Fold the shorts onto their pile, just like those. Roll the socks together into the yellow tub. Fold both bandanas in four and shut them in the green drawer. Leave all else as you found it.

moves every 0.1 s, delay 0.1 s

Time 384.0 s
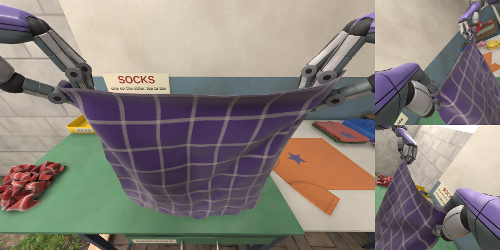C535 R543518289473594522428465560000t513546623i521552626m504551625r487547622e623526231 L458518290527594522427535441000t513450620i521445625m504445624r487450621e373523235 E500535

R500512503 L500512502
R501514504 L500514504
R501515505 L500515505
R500515506 L500515506
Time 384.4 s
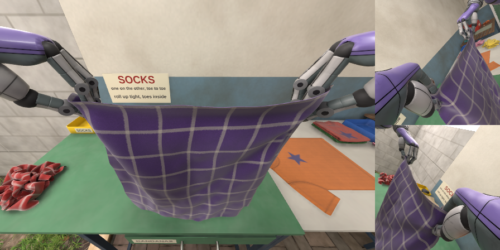C535 R543524290474594522427466560000t513546623i521552626m504551625r487547622e623527229 L458524291527594522427535441000t513450620i521445625m504445624r487450621e372524234 E500535

R500513508 L500513508
R501512511501501501500 L501512511
R501512514 L501512514501499499500
R501512517501501501500 L501512518
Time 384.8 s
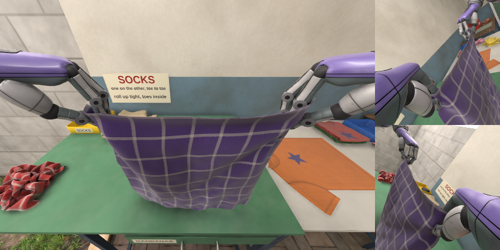C535 R543529293473594522428465560000t513545623i521552626m504551625r487547622e623529227 L459530294527594522427534441000t513450620i521445625m504445624r487450621e372526233 E500535

R501511520501501501500 L500511520501498499500
R501511522501501501500 L501511521
R501512522501501501500 L501512522501499499500
R502513521501502501500 L501513522501499499500
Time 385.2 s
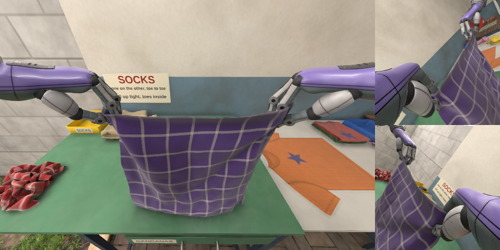C535 R543535302472593524429463560000t513546623i521552626m504551625r487547622e623529230 L459535303528593523429536440000t513450620i521445625m504445624r487450621e373526237 E500535

R501514520 L501514520
R501514520501501500500 L501514519501498500500
R501515519501501500500 L501515519502498499500
R501516519 L500516520
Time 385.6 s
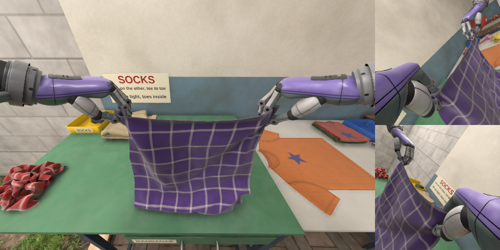C535 R544541311472593525431462561000t513545623i521552626m504551625r487547622e622531234 L460541312528593524430537439000t513450620i521445625m504445624r487450621e374527241 E500535

R501516520501501501500e499501509 L500516520
R501516520 L501516519501499500500
R502517520501502500500 L501517520
R501518520 L501518520501498499500
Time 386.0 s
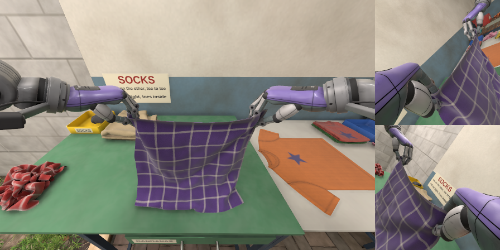C535 R544548320471592526432461562000t513545623i521552626m504551625r487547622e622532239 L460548321529592526431539439000t513450620i521445625m504445624r487450621e375529245 E500535

R501518521501501501500 L501519521e503501511
R501519520501501501500 L501518521
R502519520 L501518521501499500500
R501519521501501500500 L501520521
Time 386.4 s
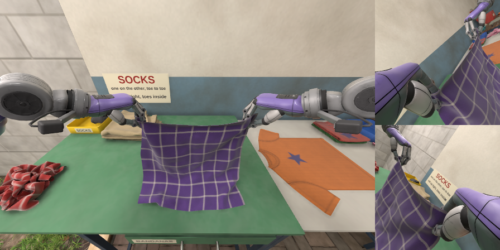C535 R545556329471592527433460563000t513545623i521552626m504551625r487547622e620535244 L461556330529592527432540438000t513450620i521445625m504445624r487450621e377529251 E500535

R501521521501501501500 L501521521501498499500
R501521521501501501500 L500521521
R501521521501502500500e495505512 L501521521
R501522522 L501522521501499500500
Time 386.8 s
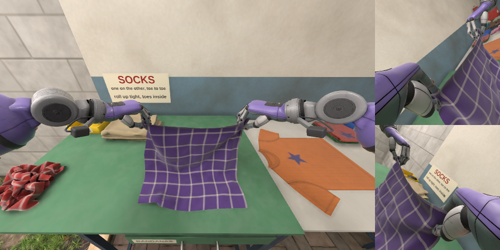C535 R545565338470591528435459563000t513545623i521552626m504551625r487547622e618538249 L461565339530591528434541437000t513450620i521445625m504445624r487450621e379532257 E500535

R501522522501501501500 L501522522501498499500
R502521520 L500521521
R502513512 L500513513
R500504504
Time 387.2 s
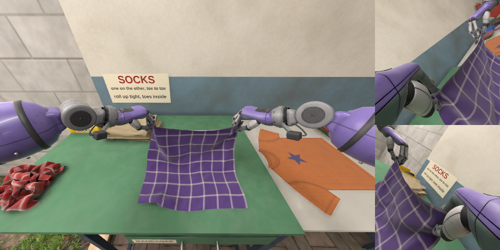C535 R546574347470591530436458564000t513545623i521552626m504551625r487547622e615542255 L462574348530591529435542436000t513450620i521445625m504445624r487450621e383536263 E500535

hold
Ri498482492
R500500500500501500500 L500500500 E500501
E500513
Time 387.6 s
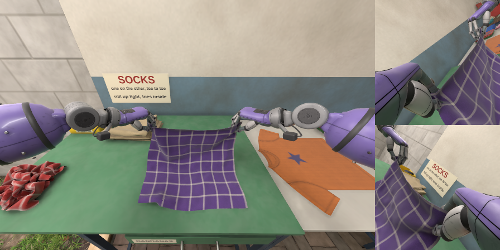C535 R546575349470591530436458564000t513545623i521551626m504551625r487547622e614542256 L462575349530591530435542436000t513450620i521445625m504445624r487450621e384537264 E500535

E500534
E500551
E500551
hold
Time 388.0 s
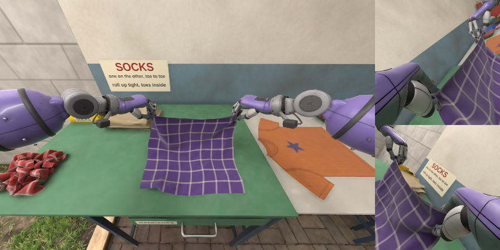C541 R546573350470591530436458564000t514545623i522551626m504551625r487547622e614540257 L462573350530591530435542436000t513450620i521445625m504445624r487450621e384534265 E500541

hold
hold
hold
hold
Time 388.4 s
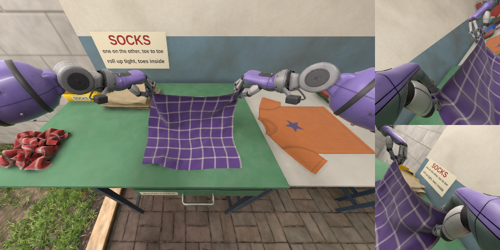C548 R546570351470591530436458564000t514545623i522551626m504551625r487547622e614537259 L462570352530591530436542436000t513450620i521445625m504445624r487450621e384531266 E500548

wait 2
R501506501 L500507500e500499500
R501513502 L499513500e500501500
R500516502 L499515500
R500513501 L499513500
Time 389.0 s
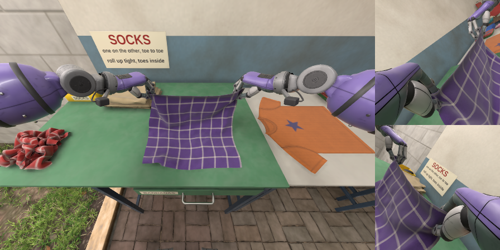C548 R546573352470591530436458564000t514545623i522551626m504551625r487547622e614538259 L461573352530591530436542436000t513450620i521445625m504445624r487450621e384532266 E500548

R501510501 L499511500
R501509500 L499509500
R500508497 L500508497
R500506493 L500506493
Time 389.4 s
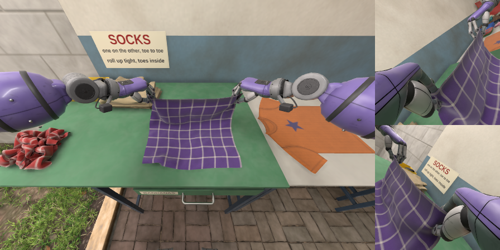C548 R546578352470591530436458564000t514545623i522551626m504551625r487547622e614540260 L461578352530591530436542436000t513450620i521445625m504445624r487450621e384533266 E500548

R499504488 L499504488
R499504483 L499503484
R499503480 L499503480
R499503479 L499504479
